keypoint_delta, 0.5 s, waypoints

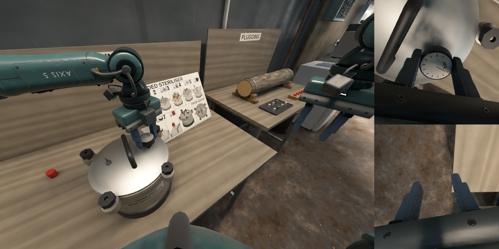R 315 205 244, 0 100 0, -71 0 71, 44. L -123 266 277, 0 100 0, 59 0 81, 45. Base. Camera 475, 0 61 80, 100 0 0

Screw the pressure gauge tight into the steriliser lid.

R500500500 L501499500522500438479500559 B500500500
